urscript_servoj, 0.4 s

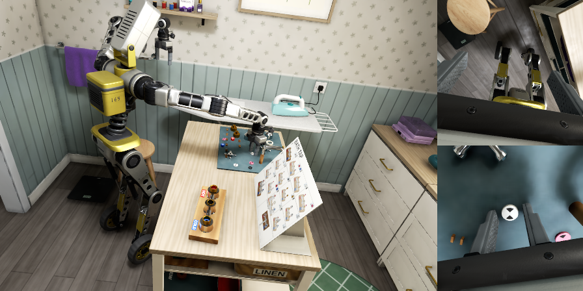R joints 90 60 -118 51 -71 68 3, 473 -547 26, 0 1 -100, -27 -96 -1, 34. L joints 134 37 -103 101 126 -98 63, 378 143 358, 0 0 -100, 0 -100 0, 110. Torso joints 443. Base. Camera -656 -1219 852, 65 54 -53, 68 -72 11
servoj([1.5627, 1.0506, -2.0568, 0.8970, -1.2446, 1.1889, 0.0512]) # right
rq_move(176) # right
servoj([2.3316, 0.6505, -1.7910, 1.7652, 2.2043, -1.7091, 1.0921]) # left
rq_move(0) # left
set_torso([0.443])
set_base([0.000, 0.000, 0.0000])

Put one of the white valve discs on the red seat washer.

servoj([1.5623, 1.0506, -2.0606, 0.9046, -1.2540, 1.1814, 0.0617]) # right
rq_move(211) # right
